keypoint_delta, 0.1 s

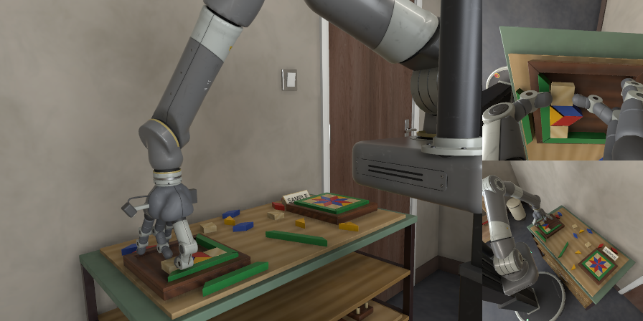R -163 323 741, 0 100 1, -61 -1 79, 33, tips 0 -30 158, 30 110 168, 0 27 160, -30 110 168. Base. Camera 1182, -1 14 99, 100 5 0

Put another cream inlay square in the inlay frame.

R501505500491500511509501487t500502499i500500500m500497499r500500500 B500500500
